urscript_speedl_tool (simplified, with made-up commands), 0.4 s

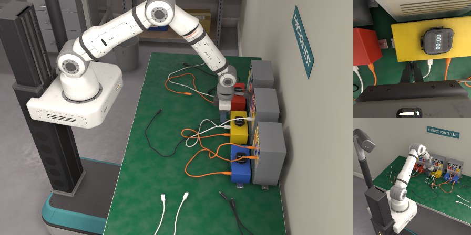R 194 1062 1143, 0 100 0, -9 0 -100, 9. Base. Camera 1090, 0 68 73, 100 0 0

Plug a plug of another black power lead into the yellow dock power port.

speedl(in_tool([0.011, 0.000, -0.002, 0.00, 0.01, 0.00]), a=5)
rq_move(255)
set_base([0.000, 0.000, 0.000])
